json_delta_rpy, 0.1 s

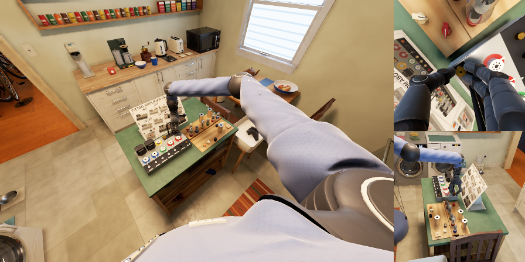R 889 -70 929, 1 0 -100, -96 28 -1, 15, tips 0 -19 177, 15 19 178, -15 18 178. Base. Head -17 49. Camera 150 -12 1737, 62 -20 -76, -29 -96 1

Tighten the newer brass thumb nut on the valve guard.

{"arm": {"position": {"x": 0.3, "y": 0.6, "z": 1.0}, "rotation": {"roll": 0.0, "pitch": 0.0, "yaw": 9.1}, "grip": 0.16, "thumb": {"thumb_x": 0.0, "thumb_y": -2.3, "thumb_z": -0.1}, "index": {"index_x": 0.0, "index_y": 2.9, "index_z": 0.1}, "middle": {"middle_x": 0.0, "middle_y": 2.2, "middle_z": 0.0}}}
